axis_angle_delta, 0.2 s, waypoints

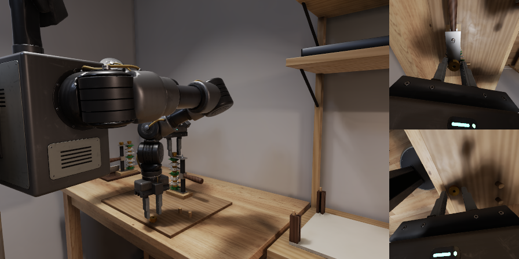R 352 -106 45, 0 0 -100, 96 -27 0, 36. L 606 -11 197, 0 0 -100, -90 44 0, 31. Base. Camera -258 -667 418, 84 53 -11, 53 -84 -2

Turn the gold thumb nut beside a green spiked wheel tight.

right position: 0.0 0.0 0.0
left position: 0.1 0.1 0.0; rotation: 0.00 0.00 1.00 33.0; gripper: 4.0
base: 0.0 0.0 0.0
